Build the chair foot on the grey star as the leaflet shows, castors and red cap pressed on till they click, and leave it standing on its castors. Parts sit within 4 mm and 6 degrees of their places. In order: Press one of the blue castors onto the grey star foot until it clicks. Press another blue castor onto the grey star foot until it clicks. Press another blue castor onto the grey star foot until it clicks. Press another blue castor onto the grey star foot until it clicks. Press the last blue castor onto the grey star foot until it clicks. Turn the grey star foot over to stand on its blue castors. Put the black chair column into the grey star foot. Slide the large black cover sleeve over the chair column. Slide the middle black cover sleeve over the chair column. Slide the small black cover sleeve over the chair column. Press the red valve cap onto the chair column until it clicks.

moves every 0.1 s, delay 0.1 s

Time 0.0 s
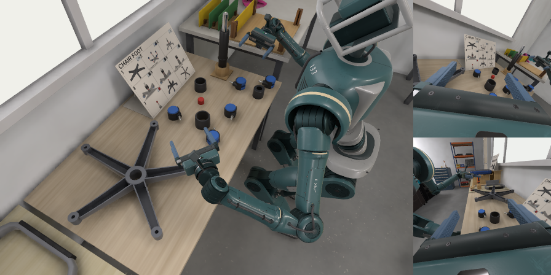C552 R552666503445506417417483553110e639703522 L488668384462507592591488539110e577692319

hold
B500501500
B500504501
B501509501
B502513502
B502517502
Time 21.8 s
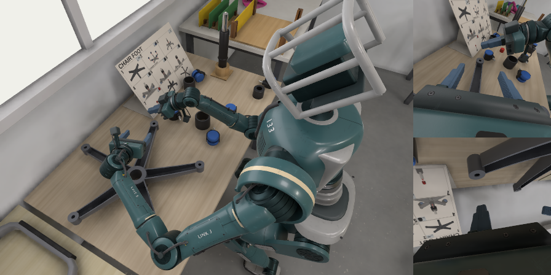C552 R442698441417553516483502402000e553706426 L440692407515541590599500483076e479682299

B512469499
B512470499
B510474500
B508481500
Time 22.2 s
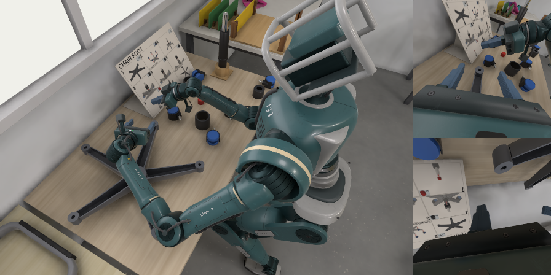C552 R444698455417553516483501402000e555706439 L441692421515541590599500483076e480682313

B504490500
hold
hold
hold
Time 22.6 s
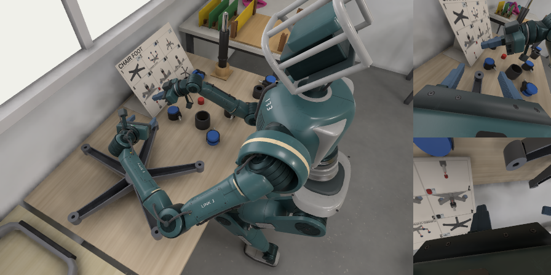C552 R444698459417553515483501402000e555706445 L442692425515541590599500483076e481682318

hold
hold
R503500505501499498540 L499498495
R506501511503499495540 L499497488
R511501521505498491540 L497496477
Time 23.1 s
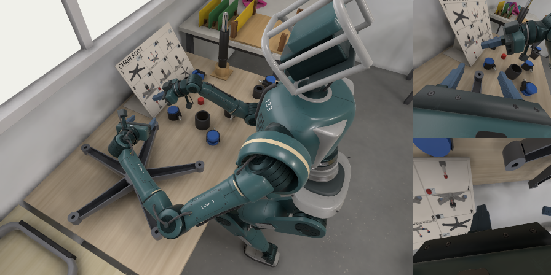C552 R445698460417554515483502401000e555706446 L442692424515541590599500483076e481682318

R516502528507497487540 L496496468
R520503535508496484540 L495498462
R522504538508495483537 L495502461
R522506539508495483500 L495505465
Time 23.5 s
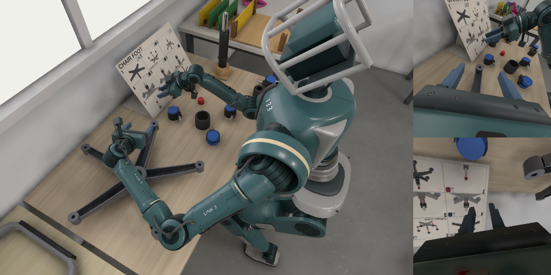C552 R451699471426565518489514402035e554704455 L440690412515541590599500483076e483681309

R523506539507495482500 L497506473
R523507539507494482500 L498505484
R523507539506493482500
R523508539506493482500 L500500500
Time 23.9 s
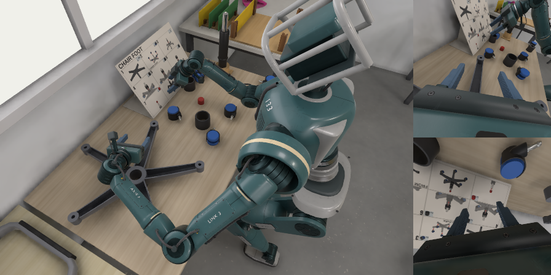C552 R460702487443580520502526403063e554699467 L439692400515540590599500483076e487680301

R523507539505493482500
R523509538504493482500
R523509539504493482500
R523509539504492482500
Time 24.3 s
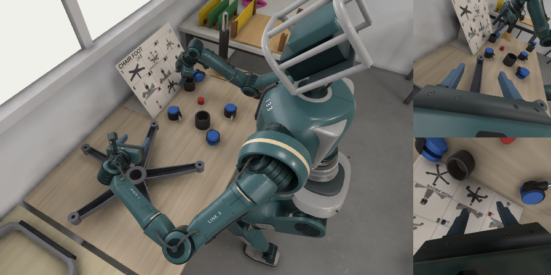C552 R469705503463590521520530407063e554692478 L439692400515540590599500483076e487680301

R523509538503492482500
R523510538502492482500
R524511538501492482500
R524511539500492482500
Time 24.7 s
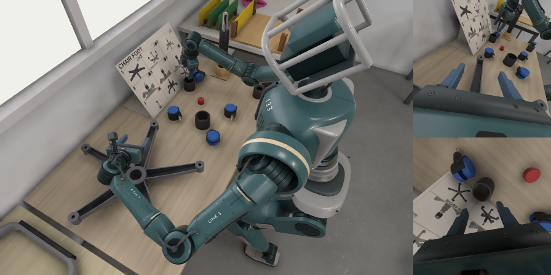C552 R479709519484596522539527412063e554684487 L439692400515541590599500483076e487680301

R522511537500492483500
R519510532500493485500
R515509524500494489500
R509505514500497494500
